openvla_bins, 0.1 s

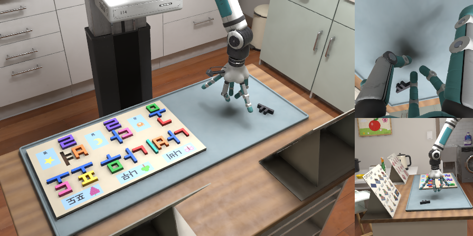R 209 -85 1388, -2 76 65, 66 -48 58, 25, tips 0 -21 146, 108 -35 134, 12 16 146, -13 17 146, -107 -35 134. Base. Camera 1698, 1 -76 -65

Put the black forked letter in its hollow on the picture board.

151 129 131 128 128 128 38 128 128 128 128 128 128 128 128 128 128 128 128 128 128 128 128 128 128
